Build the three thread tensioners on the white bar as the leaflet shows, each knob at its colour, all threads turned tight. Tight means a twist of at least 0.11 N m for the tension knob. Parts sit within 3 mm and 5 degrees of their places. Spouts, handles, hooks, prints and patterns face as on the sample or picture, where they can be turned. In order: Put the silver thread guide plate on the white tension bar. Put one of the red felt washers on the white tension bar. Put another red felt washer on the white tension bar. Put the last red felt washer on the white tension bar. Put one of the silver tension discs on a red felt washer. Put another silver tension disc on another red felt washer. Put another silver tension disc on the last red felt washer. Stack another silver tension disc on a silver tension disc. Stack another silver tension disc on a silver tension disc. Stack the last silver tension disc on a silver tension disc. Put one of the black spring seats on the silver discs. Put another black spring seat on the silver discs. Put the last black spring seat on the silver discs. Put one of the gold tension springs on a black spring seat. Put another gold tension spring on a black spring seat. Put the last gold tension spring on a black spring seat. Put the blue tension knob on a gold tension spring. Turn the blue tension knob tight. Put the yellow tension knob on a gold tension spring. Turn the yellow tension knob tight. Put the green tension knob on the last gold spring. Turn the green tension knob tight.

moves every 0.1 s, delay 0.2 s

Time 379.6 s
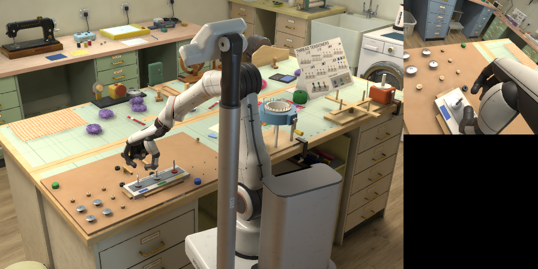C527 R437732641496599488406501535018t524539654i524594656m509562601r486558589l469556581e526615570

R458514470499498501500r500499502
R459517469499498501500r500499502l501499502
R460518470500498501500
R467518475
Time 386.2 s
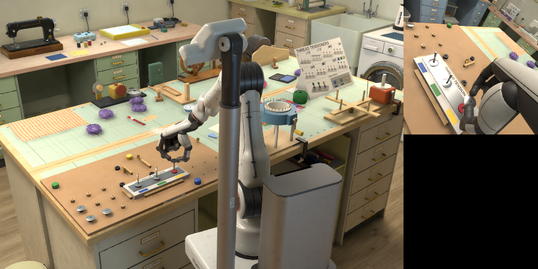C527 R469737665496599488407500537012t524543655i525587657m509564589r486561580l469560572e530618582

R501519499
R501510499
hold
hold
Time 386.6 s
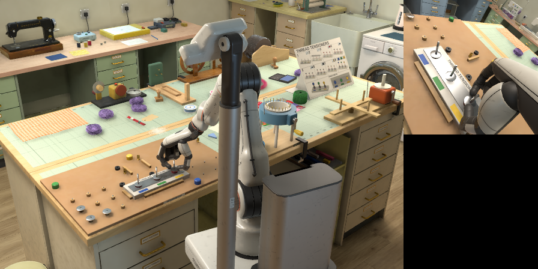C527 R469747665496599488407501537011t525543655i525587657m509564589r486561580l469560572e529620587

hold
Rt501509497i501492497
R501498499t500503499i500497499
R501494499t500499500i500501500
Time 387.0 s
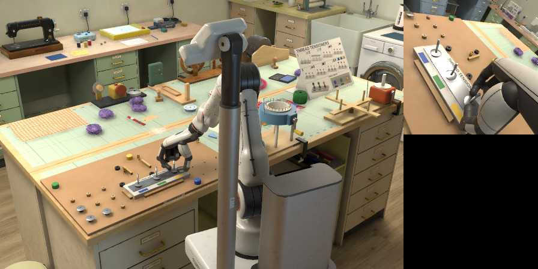C527 R469748665496599488407500537012t525543655i525587657m509564589r486561580l469560572e529620587

R500489499t500498500
R498479497t500497500i500502500
R495471493t499495500i499506500m500499504r500499502l500499502
R487468485500499500500t499498500m500498509r500500505l501497507
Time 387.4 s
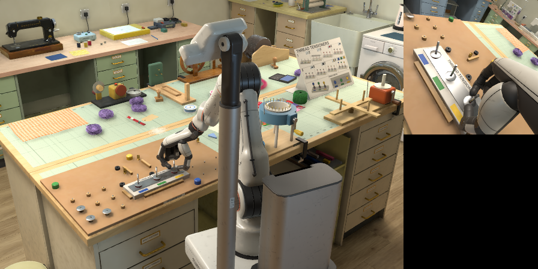C527 R469746665496599488407500537012t525542655i525588657m509564589r486561580l469560572e529619586

R480472476500498500500t500499500m500497511r500499506l501498505
R473480468500497500500m499499509r500499504l501498507
R468486462499497500500m499500506r500496506l501499506
R466493460499497500500t500501500m500501504r500497505l501498504
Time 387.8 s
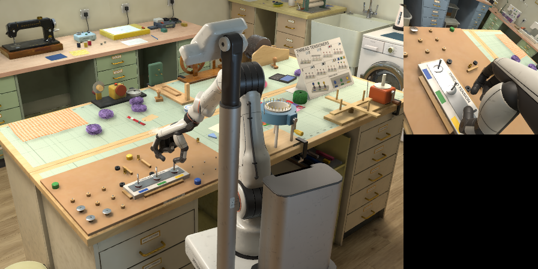C527 R464733660496599489407500536018t524539655i524593657m509562598r486560585l469557578e530616576

R466498460500497501500r500498505l501500502
R465502459500497501500r500500503l501500501
R465504459499497501500r500500503
R466507460499496501500l500500501
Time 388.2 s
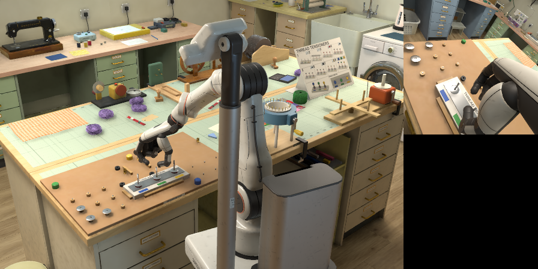C527 R451730645497599488405501532017t524539655i524594657m509562604r486557591l470555583e530614567

R467511461
R466513461500497501500
R467514461500497501500
R467514462499497502500
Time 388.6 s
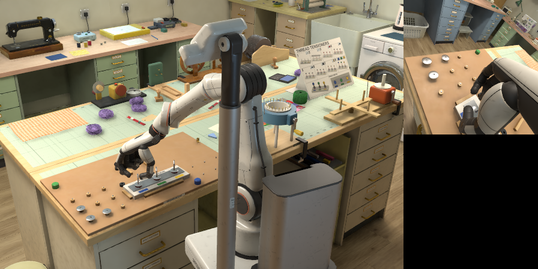C527 R434733625498599488404501527017t524539655i524594657m509562605r486557594l470556585e528614564

R468515463499497502500
R473516468500498501500
R479518474500498501500
R487515485
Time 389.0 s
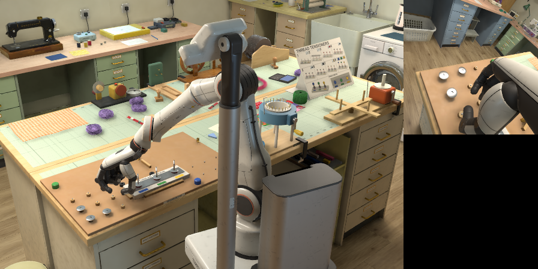C527 R421739610498599488403501523017t524539655i524594657m509562605r486557594l470556585e522615565

R494511493
R499506498
hold
hold
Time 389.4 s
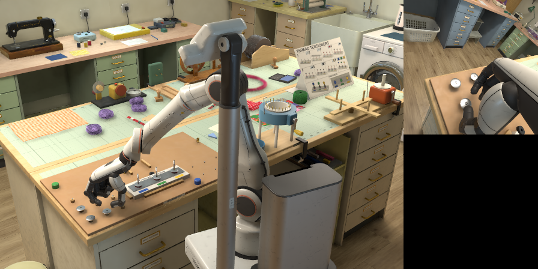C527 R412746601499599488402501521017t524540655i524594657m509562605r486557594l470556585e516616566

hold
R501502500
R501505500
R501509500
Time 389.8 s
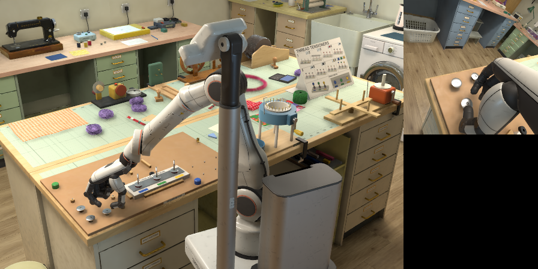C527 R412747601498599488402500521017t524539655i524594657m509562605r486557594l470556585e516617567

R501511500
R501509500
R501503500
hold
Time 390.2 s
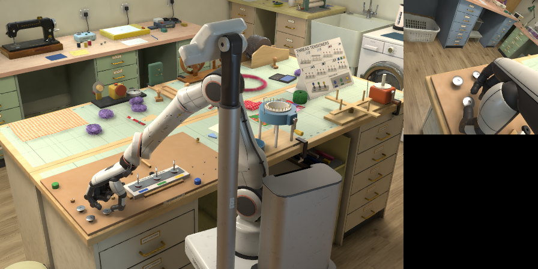C527 R412751601498599488402501521017t524539655i524594657m509562605r486557594l470556585e513617568

hold
Rt500505500i501494500
hold
Ri500494500
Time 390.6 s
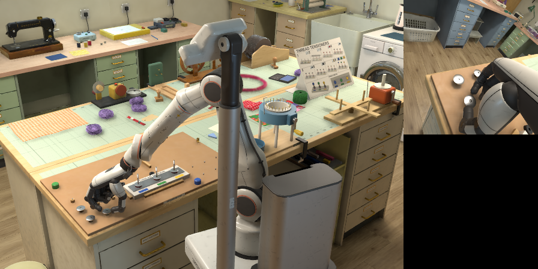C527 R412752601498599488402500521017t524539655i524594657m509562605r486557594l470556585e513618568

Rt500498499i500499499
Rt501501498i501496498m500500499r500501498l500500499
Rt501505497i502493496m500500495r500500496l501500496
Rt501509497i502490496r500500496l501501496
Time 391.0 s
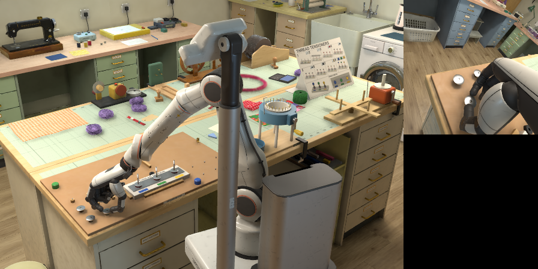C527 R412752601498599488402500521011t524543655i525589657m509562605r486557594l470556585e513618568

Rm500500495r500500496l501501496
R501497500t501510497m500500496r500500496l501501496
R501494500m500500496r500500496
R502485502m500500496r500501496l500501497
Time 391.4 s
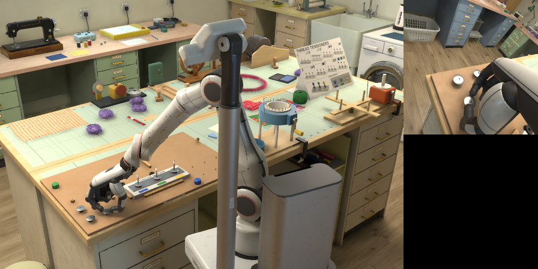C527 R412752601498599488402500521011t525542654i526587656m509562599r486557589l470557580e513618568

R505474505m500500496r500501496l500501497
R510468514500502500500m500500496r499501496l500501497
R517470525500504500500m500501496r499501497l500501497
R523474536500505500500
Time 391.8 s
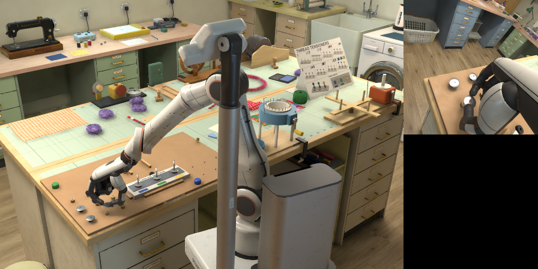C527 R413746602497599488402500521011t525543655i526587656m509562594r487558584l470558576e517616566

R527480542499505500500m500502498r500502498l500501498
R529484545499505499500
R530486546500506499500
R529491544501506499500r499502499
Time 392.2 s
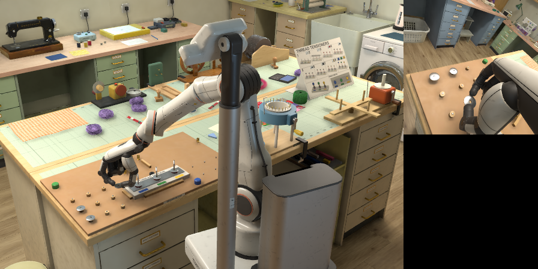C527 R421734616496599488404499528011t525543655i526587656m509564590r486559581l469559573e525614565

R526499539500505499500
R519505529500503499500
R511508516501502499500
R505508507
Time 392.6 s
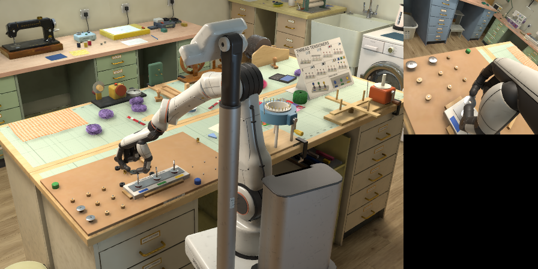C527 R434731636495599487407500536012t525543655i526587656m509564589r485561579l469560572e527614567

hold
hold
hold
hold
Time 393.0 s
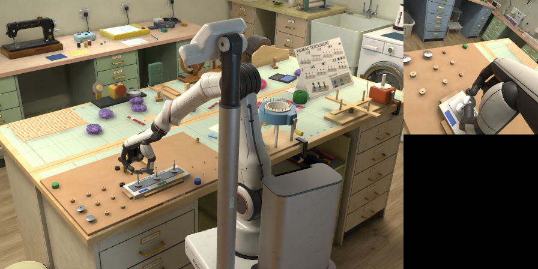C527 R436734639496599488407500537012t525543655i526587656m509564589r485561579l469560572e526615570

R502500499
R502501499
R501503500
R501505500
R501510499
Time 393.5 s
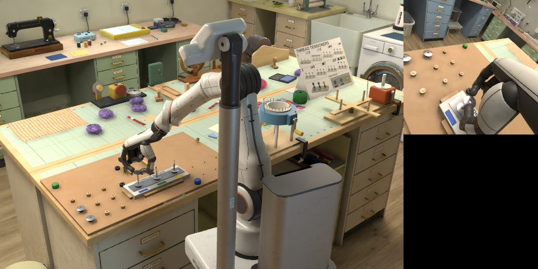C527 R436734639496599489407500537012t525543655i526587656m509564589r485561579l469560572e526615570

R502516499
R502521499
R501522500
R501516500
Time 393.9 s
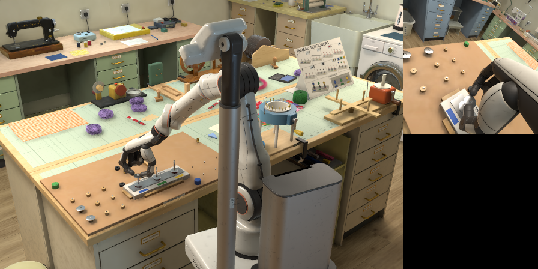C527 R436739639496599489407500537012t525543655i526587656m509564589r485561579l469560572e524616572

R501508499
hold
R501500500
hold
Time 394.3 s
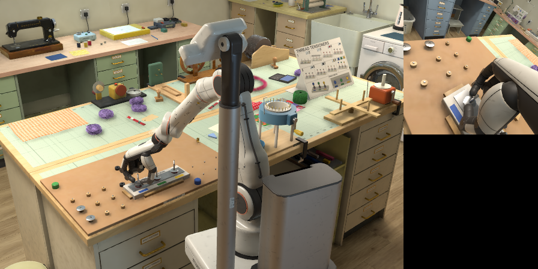C527 R436746639496599488407501537012t525543655i526587657m509564589r485561579l469560572e521617575

hold
Rt501508496i501493497
R501498499t500503499i500498499
R501494499t500499500i500501500
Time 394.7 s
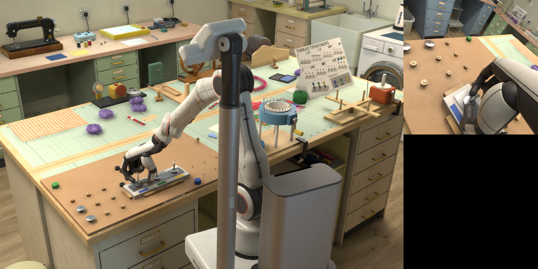C527 R436746639496599489407500537012t525543655i526587657m509564589r485561579l469560572e521617575

R501489499t500498500
R500479499t500497500i500502500
R497471497t499495500i499506500m500498505r500499502l500499502
R489470491500499500500t500498500m500499508r500497509l501497508
